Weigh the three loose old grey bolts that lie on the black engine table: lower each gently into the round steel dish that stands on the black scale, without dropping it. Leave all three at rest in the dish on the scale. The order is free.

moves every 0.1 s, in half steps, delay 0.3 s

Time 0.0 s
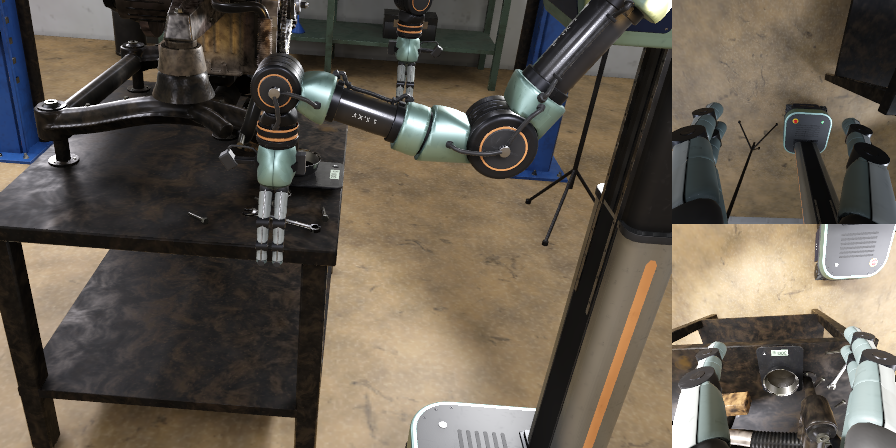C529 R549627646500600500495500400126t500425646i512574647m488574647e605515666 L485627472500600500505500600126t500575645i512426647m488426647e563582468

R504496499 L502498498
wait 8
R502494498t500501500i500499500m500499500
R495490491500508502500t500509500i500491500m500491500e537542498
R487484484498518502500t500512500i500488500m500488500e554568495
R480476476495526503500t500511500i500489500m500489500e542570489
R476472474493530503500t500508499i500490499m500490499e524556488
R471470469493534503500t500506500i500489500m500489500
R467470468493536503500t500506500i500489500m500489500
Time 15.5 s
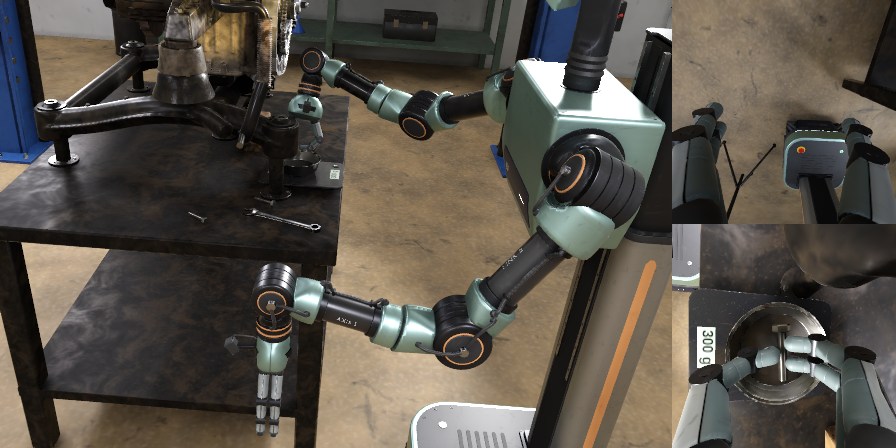C529 R485671653484592463402481495004t500488629i512509631m488509630e563637640 L485714472500600500505500600126t500575645i512426647m488426647e563669468

R493522493500486500500
R493522493500488500500
R495526493502492500500
R498526498
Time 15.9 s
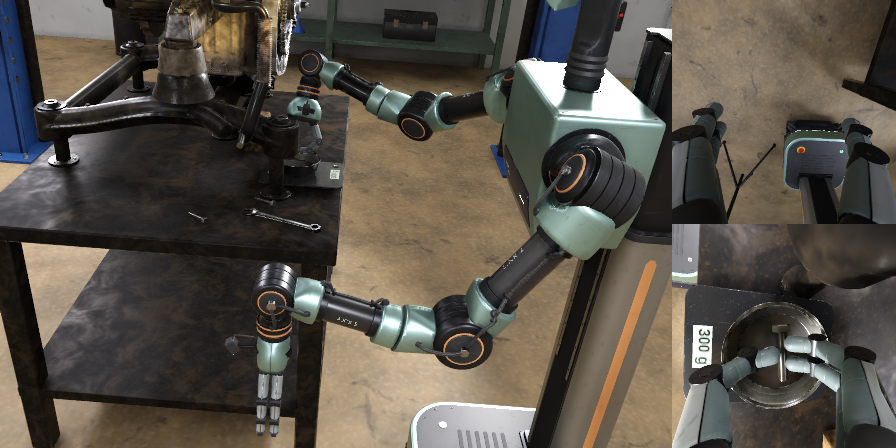C529 R484673653486592463402481492004t500488629i512509631m488509630e562637639 L485714472500600500505500600126t500575645i512426647m488426647e563669468

R502522498
R502518498i500494496m500497499
R502512498
R502506498
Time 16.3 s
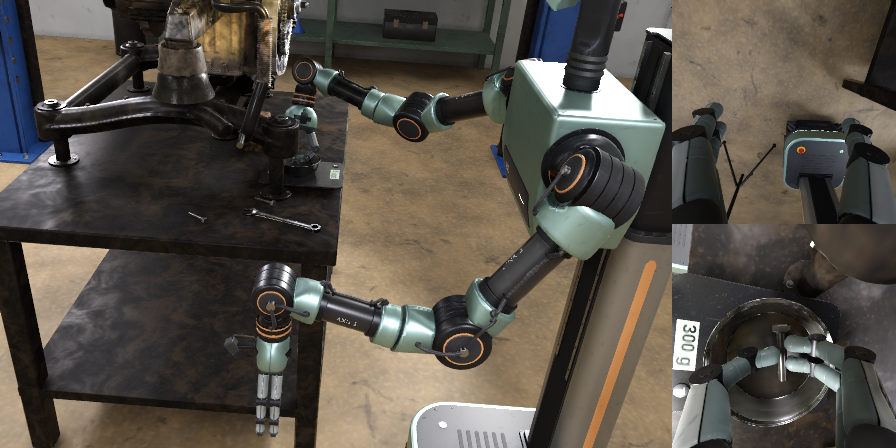C529 R483679652488592463403481486004t500488629i512509631m488509630e560637637 L485714472500600500505500600126t500575645i512426647m488426647e563669468

hold
Rt500504498i500496497m500498499
R502498498t500501499i500499499m500499500
Rt500499500i500501500m500501500
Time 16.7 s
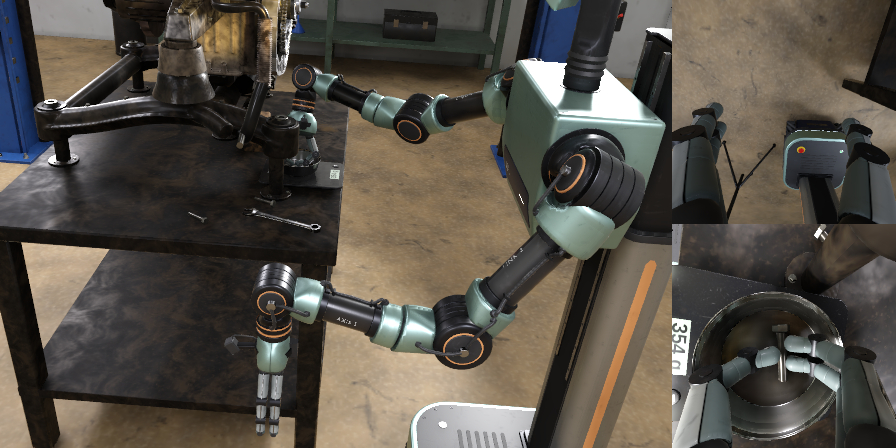C529 R483682652488592463403481486004t500488629i512509630m488509630e560637636 L485714472500600500505500600126t500575645i512426647m488426647e563669468

Rt500498500i500502500m500502500
Rt500496500i500504500m500504500
Rt500495500i500505500m500505500
Ri500506500m500506500
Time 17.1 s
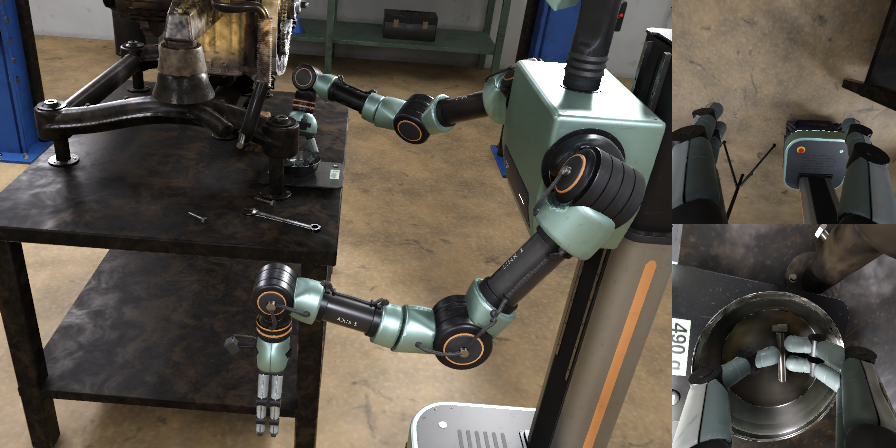C529 R483682652488592463403481486004t500487629i512509630m488509631e560638636 L485714472500600500505500600126t500575645i512426647m488426647e563669468

Rm500504500
Rt500498500
Rt500498501
hold
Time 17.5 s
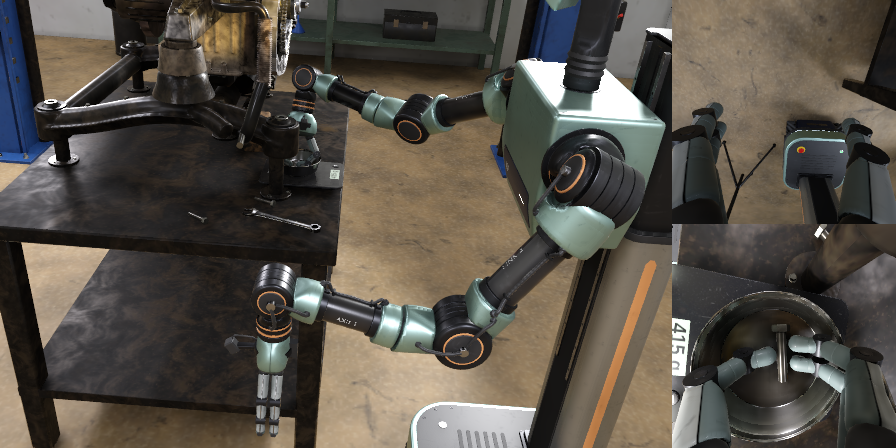C529 R483682652488592463403482486014t500483629i512514630m488514631e560638636 L485714472500600500505500600126t500575645i512426647m488426647e563669468

hold
R502486498
R502474498
R500458498t500501500
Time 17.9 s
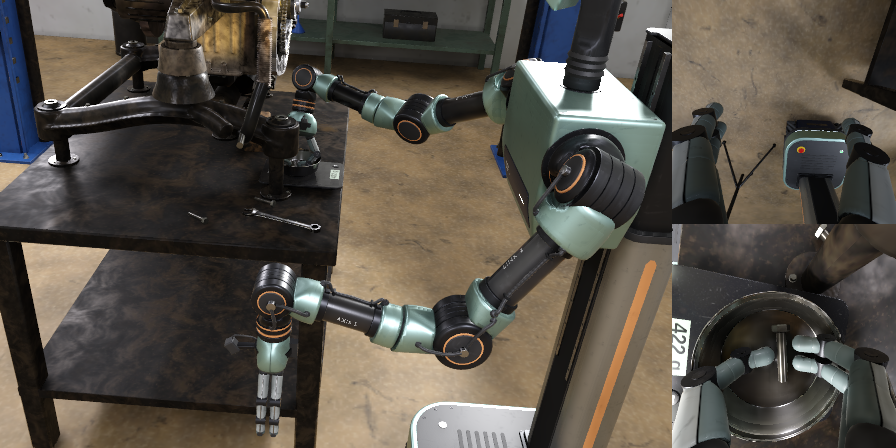C529 R483682652488592463403482486017t500482629i512516630m488516631e560638636 L485714472500600500505500600126t500575645i512426647m488426647e563669468

R502446498
R503436509507500505500
R501430520516502513500t500497500i500504500m500504500
R502426525523504518500
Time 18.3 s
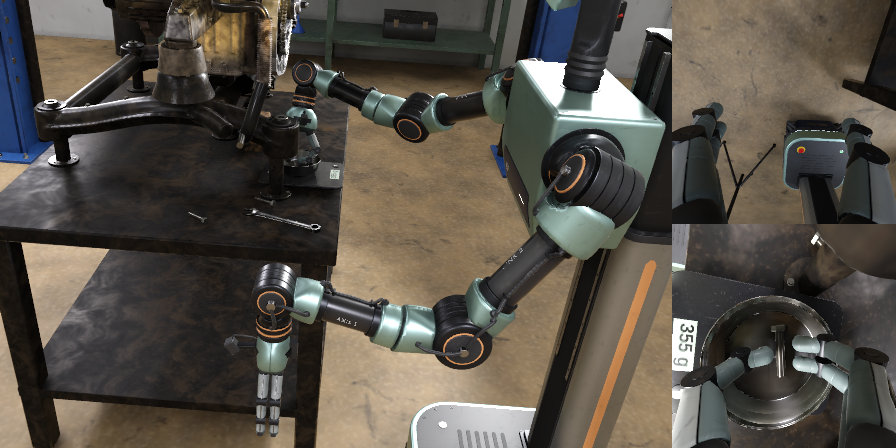C529 R483678652488592463403481486018t500481630i512516630m488516631e560637637 L485714472500600500505500600126t500575645i512426647m488426647e563669468

R505420519529504523500
R507422507530502525500
R509424495530502527500
R511430484528502527500
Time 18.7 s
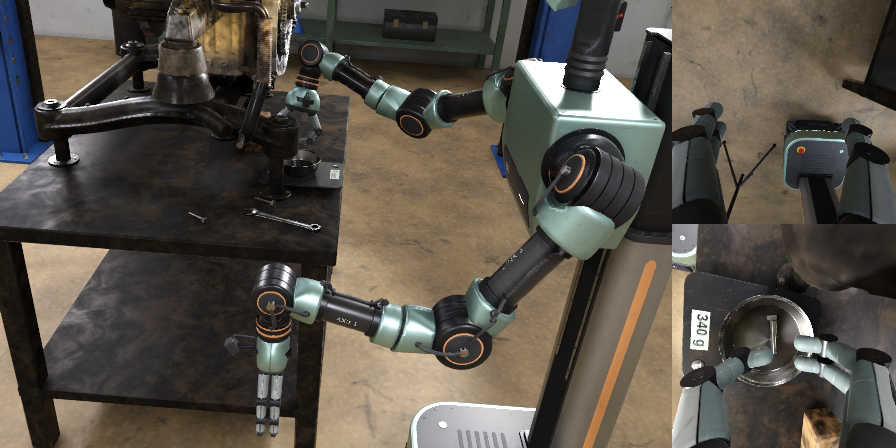C529 R482665656480594472404476485022t500480630i512519630m488519631e562635640 L485714472500600500505500600126t500575645i512426647m488426647e563669468

R513432474528500529500
R513436460530498529500
R513440447530498529500
R512446431530496527500
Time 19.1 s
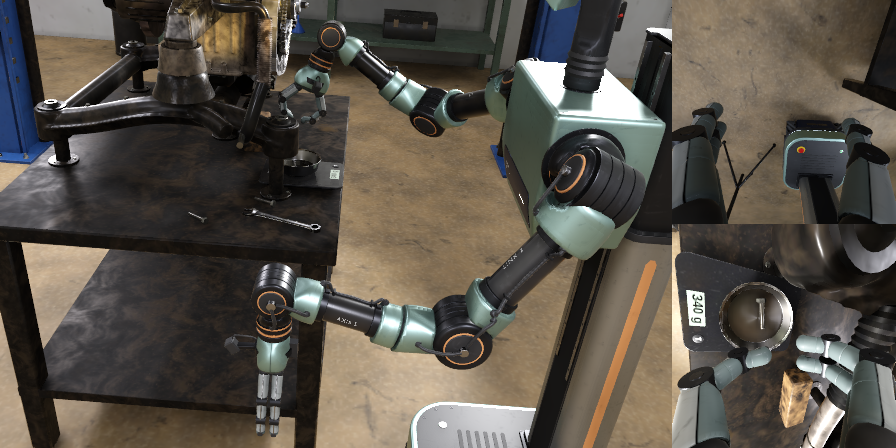C529 R483650656463592493410462480024t500479630i512520630m488520631e572636646 L485714472500600500505500600126t500575645i512426647m488426647e563669468

R510454418528496527500
R504468403529494523500
R499480394529494521500
R495492398524494516500
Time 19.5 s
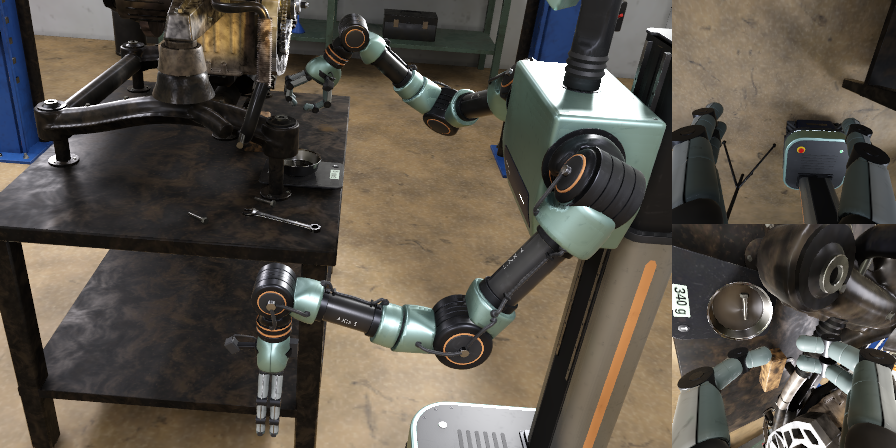C529 R485637647444582512419450469024t500479630i512520630m488520631e580637650 L485714472500600500505500600126t500575645i512426647m488426647e563669468

R491504407519494509500
R488514415515496505500
R480528414514496500500
R472540414513494496500
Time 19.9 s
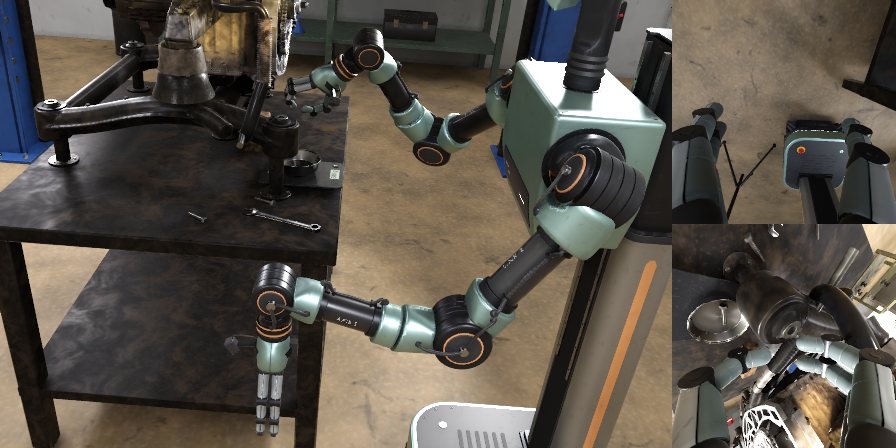C529 R484633627432569524429445456024t500479630i512520630m488520631e571654631 L484714472500600500505500600126t500575645i512426647m488426647e563669468

R461552418512494490500
R452562421509492485500
R442570434505492483500
R436576447503492480500
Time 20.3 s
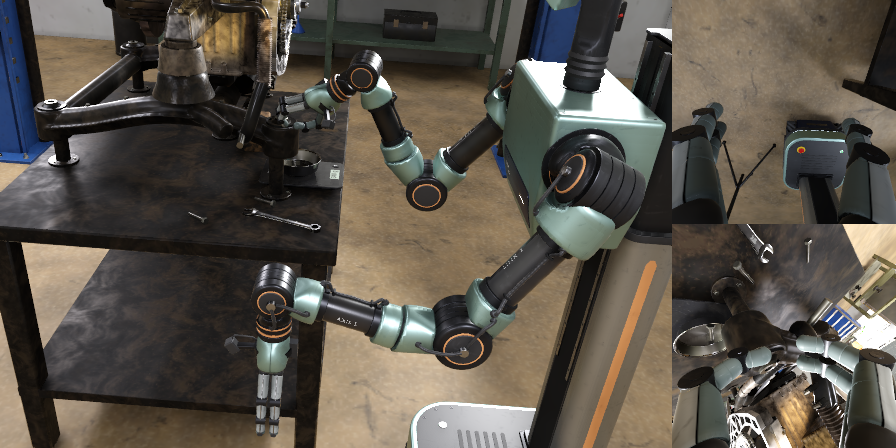C529 R480638609431567527431450448024t500479630i512520630m488520631e564665595 L485714472500600500505500600126t500575645i512426647m488426647e563669468

R430578460502492478500
R424578469500490478500
R418576480498490477500
R417572488498488477500
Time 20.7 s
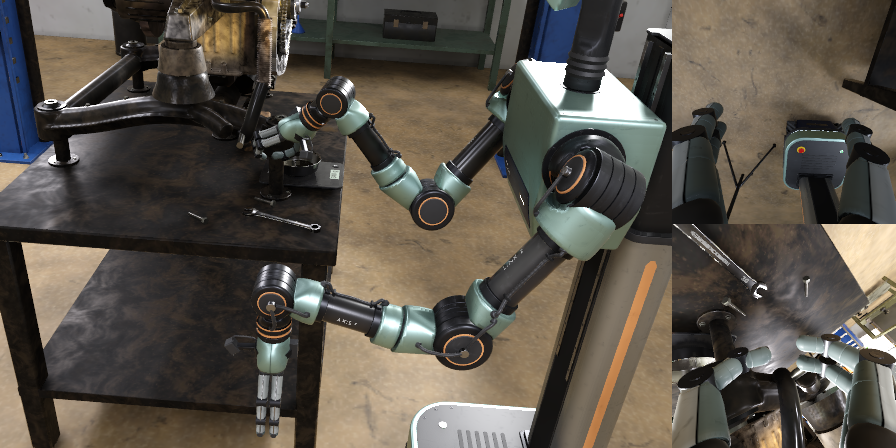C529 R468653595438574527429461442024t500479630i512520630m488520631e562664573 L485714472500600500505500600126t500575645i512426647m488426647e563669468

R419560499498488477500
R424548504497488481500
R434534507496488487500
R444524507497488491500
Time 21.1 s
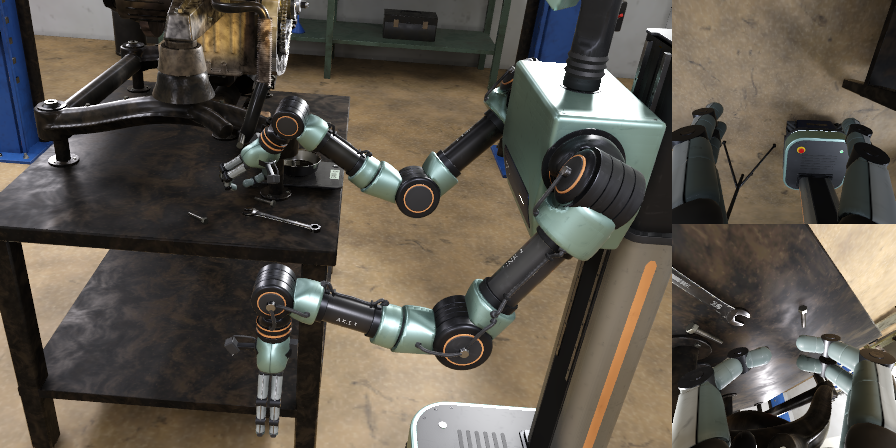C529 R451669590450583523428474436024t500479630i512520630m488520631e552656576 L485714472500600500505500600126t500575645i512426647m488426647e563669468

R462514508499492496500
R483506505
hold
hold
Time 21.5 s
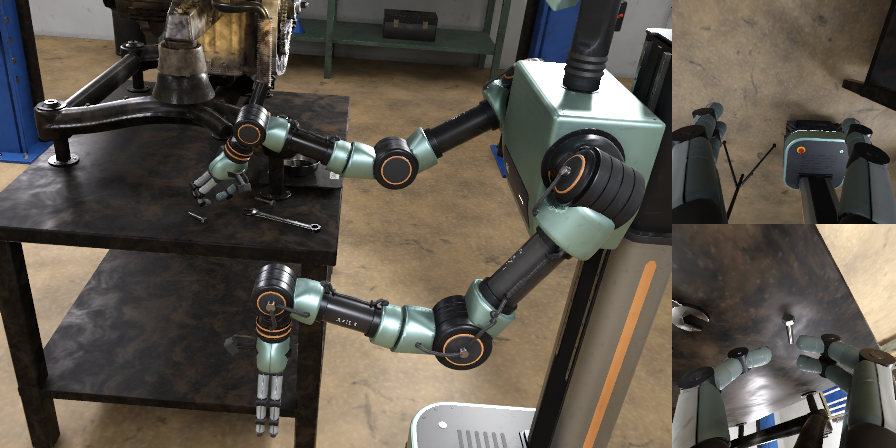C529 R437678590458589518431482430024t500479630i512520630m488520631e540641581 L485714472500600500505500600126t500575645i512426647m488426647e563669468

hold
hold
R502498502
Rt500502500i500499500m500499500
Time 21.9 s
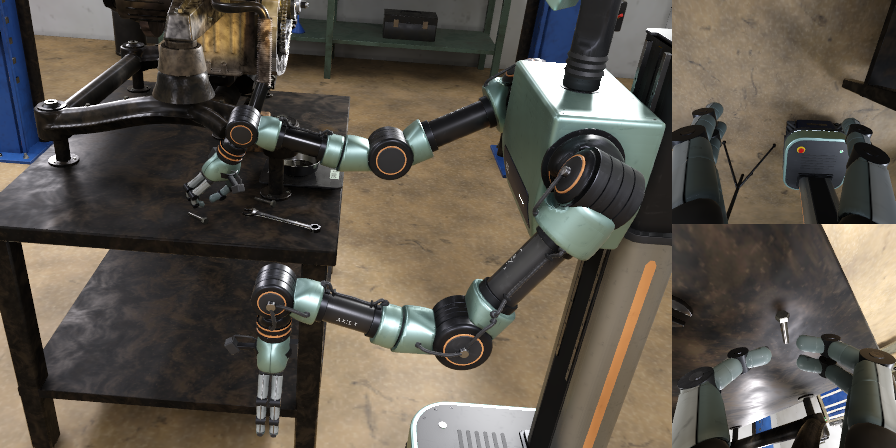C529 R435679590458589517432482429024t500479630i512520630m488520631e538638581 L485714472500600500505500600126t500575645i512426647m488426647e563669468

R500506502500498500500t500503500 L502498500
R493518503502496502500t500505498i500498499m500497499
R485526506503494505500t500501500i500499500m500499500
R481526507503494505500t500502499i500498499m500498499
R483522507t500502499i500497499m500498499
